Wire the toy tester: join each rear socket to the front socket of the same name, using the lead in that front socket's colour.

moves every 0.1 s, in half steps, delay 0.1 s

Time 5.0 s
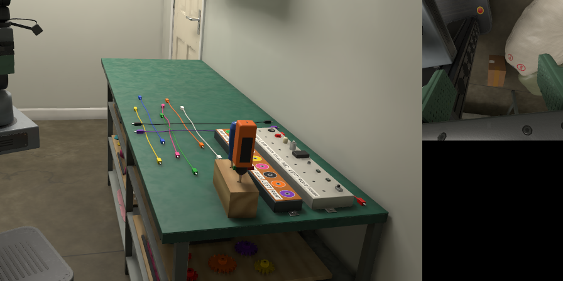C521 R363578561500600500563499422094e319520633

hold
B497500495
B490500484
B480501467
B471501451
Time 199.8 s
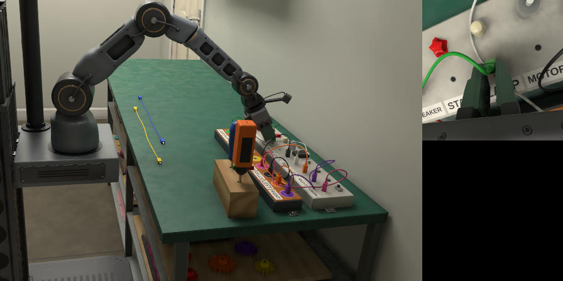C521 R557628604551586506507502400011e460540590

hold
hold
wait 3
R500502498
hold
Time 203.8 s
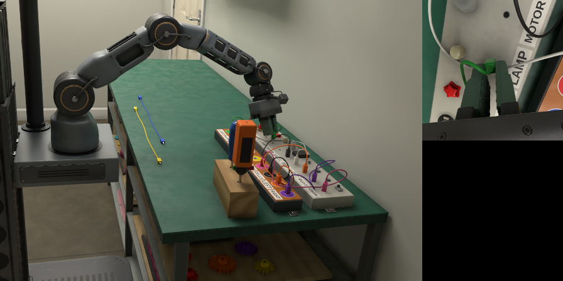C521 R558627606529591471425503434011e467551599

R498508502
R500510502502500502500
R500512500
R500514498
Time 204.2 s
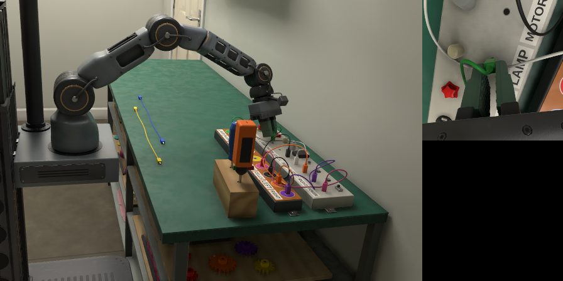C521 R558629606528592471424503435011e468551599

R500518500
R500526500
R500534500
R500532500
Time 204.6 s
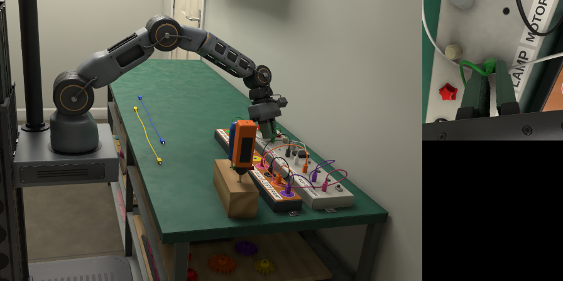C521 R558631606529591471424503435011e468552600

R500522500
R500512500
R500502498
R500498498
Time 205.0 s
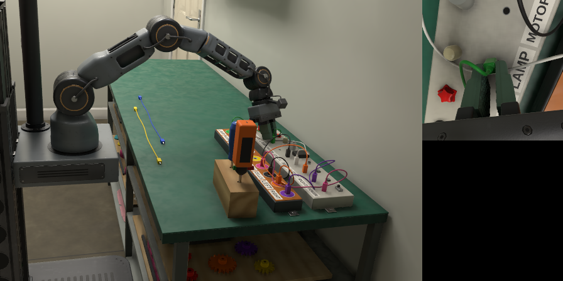C521 R558631606529591471425503434011e468552599

hold
hold
R500498500498502500517
hold
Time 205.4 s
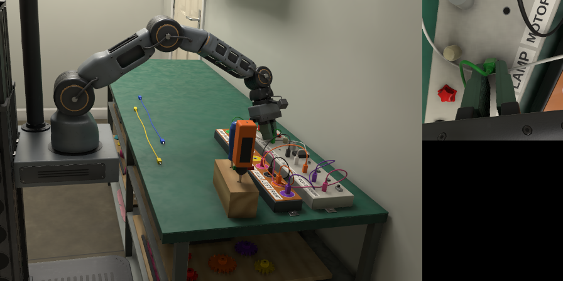C521 R558631606528592471424503435011e468552599

R500498500500500500500
hold
hold
hold
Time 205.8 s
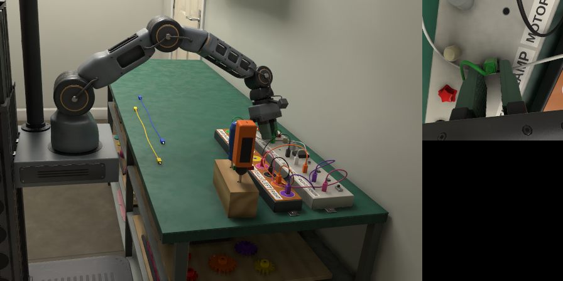C521 R558630606528592471424503435027e468552599

hold
hold
R496490502
R492470507502498496500
R487442513500492494500
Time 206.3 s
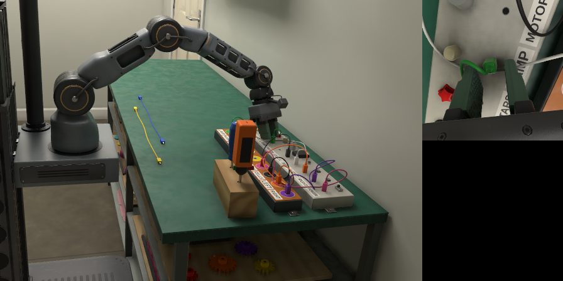C521 R557629607528592471424503435028e467550599

R479418517496482496500
R467416518490468503500
R457432517483458509500
R451454513477452516500
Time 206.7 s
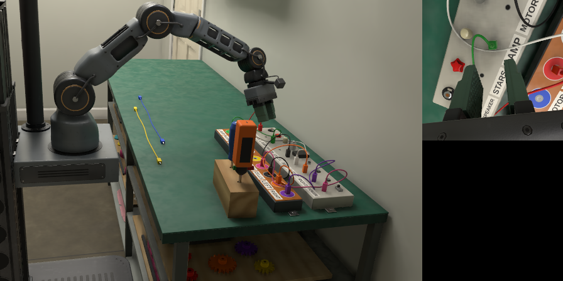C521 R552612610534590473438500422028e457539599

R449474510475448522500
R448488506474448526500
R450496503474448526500
R452500505474450526500
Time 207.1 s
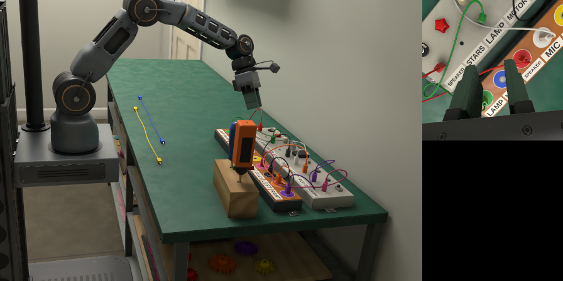C521 R540607612531589468474476407028e450534599

R450502505474450528500
R450504505474450530500
R448504504474450530500
R448506506476450530500
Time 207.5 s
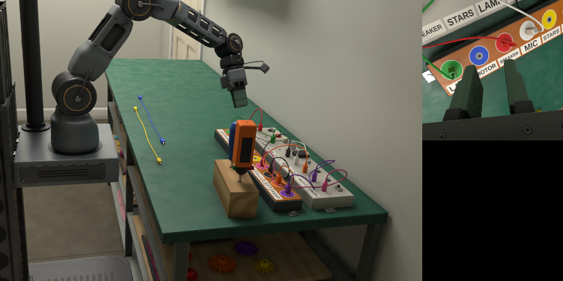C521 R529608614526588461517456412028e445531600

R444506506476452532500
R442508506476452532500
R440508506474454532500
R438510506474454532500
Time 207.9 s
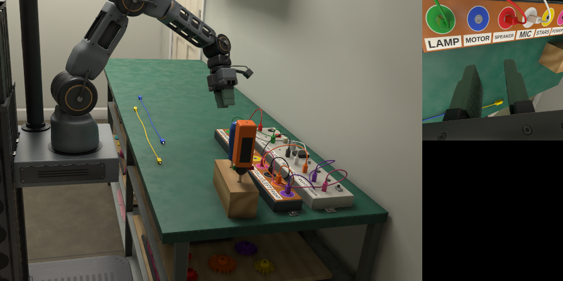C521 R517609615522586454557451435028e440528601

R432512507472454534500
R428514505470456534500
R426514507470458532500
R420516508468458530500
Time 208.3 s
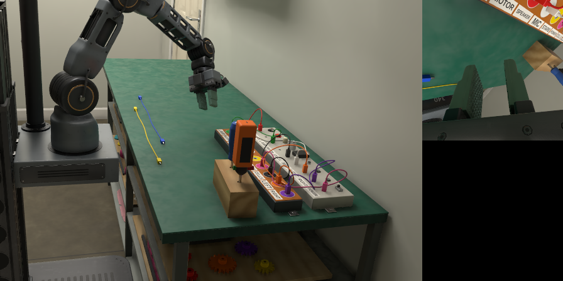C521 R504612616519581444583457465028e436527602

R412520508466460530500
R410524508464460531500
R408530508462460529500
R412542502462464525500
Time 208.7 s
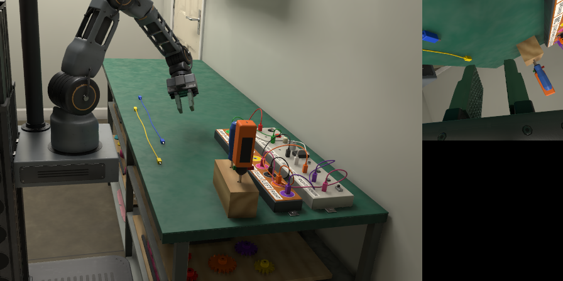C521 R483617618522567429597477508028e429527608

R425554495463472523500
R449554488469482520500
R477542486481494513500
R493528488491502509500
